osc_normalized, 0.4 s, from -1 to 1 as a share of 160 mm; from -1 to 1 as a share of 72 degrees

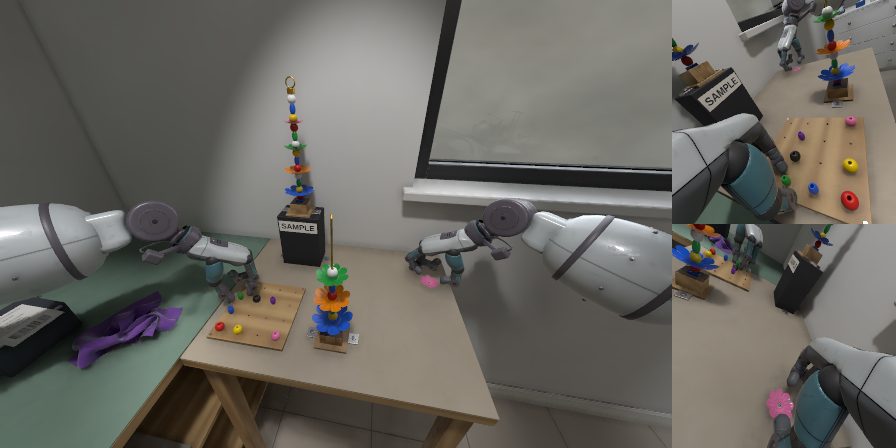R 777 -167 818, 0 0 -100, 42 91 0, 28, tips 24 25 133, 24 92 135, 9 54 93. L 626 327 828, -11 -9 -99, -64 77 0, 13, tips 21 -34 153, 23 -82 155, 8 -54 93. Base. Head 10 30. Camera 264 15 1266, 85 15 -50, 17 -99 0

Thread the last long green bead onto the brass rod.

[0.000, 0.000, 0.000, 0.000, 0.000, 0.000, 0.53, 0.000, 0.000, 0.000, 0.000, 0.000, 0.000, 0.000, 0.000, 0.000, 0.000, 0.000, 0.000, 0.000, 0.000, 0.000, 0.96, 0.000, -0.041, 0.000, 0.010, 0.052, 0.001, 0.000, 0.000, 0.000, 0.000, 0.000, 0.000, 0.000, 0.000]
